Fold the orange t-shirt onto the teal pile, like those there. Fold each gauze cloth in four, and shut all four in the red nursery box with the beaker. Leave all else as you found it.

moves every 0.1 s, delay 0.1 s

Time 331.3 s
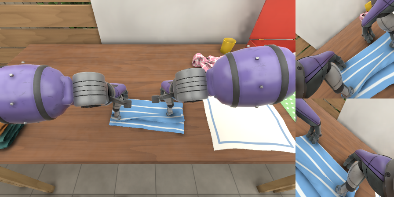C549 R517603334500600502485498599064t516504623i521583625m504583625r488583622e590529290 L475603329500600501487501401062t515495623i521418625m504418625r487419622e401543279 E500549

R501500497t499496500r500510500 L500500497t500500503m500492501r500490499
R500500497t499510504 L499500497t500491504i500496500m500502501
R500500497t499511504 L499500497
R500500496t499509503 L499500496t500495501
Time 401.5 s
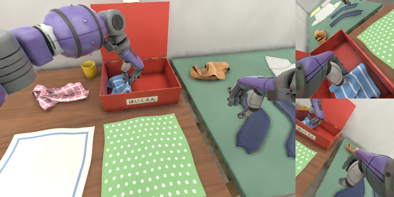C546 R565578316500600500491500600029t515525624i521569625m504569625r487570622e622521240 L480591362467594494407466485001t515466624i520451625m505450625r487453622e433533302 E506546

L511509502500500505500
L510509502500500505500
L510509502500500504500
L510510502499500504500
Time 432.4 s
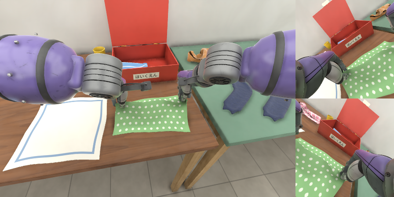C546 R530588339500600500481500598000t514538625i521545624m503549626r488547622e598521277 L478588328500600500518500402000t516456622i521441625m505443624r488445622e408529291 E506546

R501483499 L500483499
R500481500 L500483500
R500481500 L500483500
R500482499 L500483500
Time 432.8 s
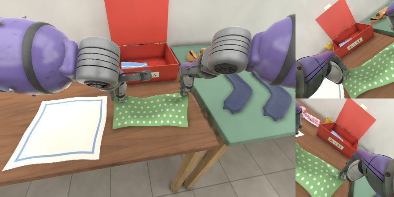C546 R530580338500600500482500598000t514538625i521545624m503549626r488547622e599518276 L478580328500600500518500402000t516456622i521441625m505443624r488445622e408524291 E506546

R501483498e500488497 L500484498
R500483497 L501483496
R501483494 L501483495
R502485491 L501484492
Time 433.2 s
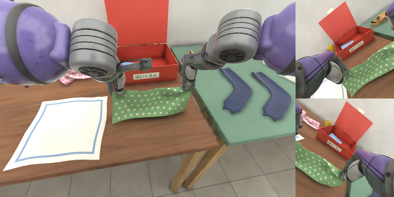C546 R530574337500600500482500598000t514538625i521545624m503549626r488547622e599514275 L478574327500600500518500402000t516456622i521441625m505443624r488445622e408521290 E506546

R502485489 L502485490
R502488488 L502488488
R502492488 L502492488
R502494488 L502495488
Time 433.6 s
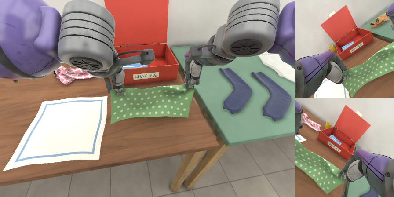C546 R531568333500600500481500598000t514538625i521545624m503549626r488547622e601511272 L479568323500600500518500402000t516456622i521441625m505443624r488445622e408518290 E506546

R502496487 L502496487
R502497486 L503497486e504494501
R503498485 L503497486e505493501
R503498484 L503498485
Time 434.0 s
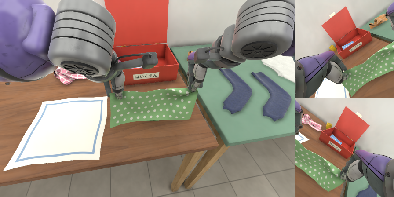C546 R532567327500600500482500598000t514538625i521545624m503549626r488547622e604511269 L480567317500600500518500402000t516456622i521441625m505443624r488445622e408517290 E506546

R503499485499500500500 L502500485
R502498489 L502499488
R501500492 L502500492
hold
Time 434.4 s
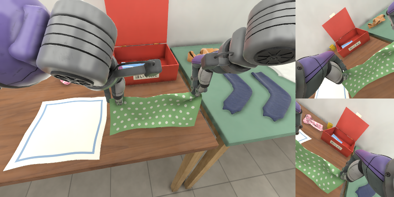C546 R533566322500600500482500598000t514538625i521545624m503549626r488547622e607510266 L481566312500600500518500402000t516456622i521441625m505443624r488445622e409516291 E506546

hold
hold
hold
hold
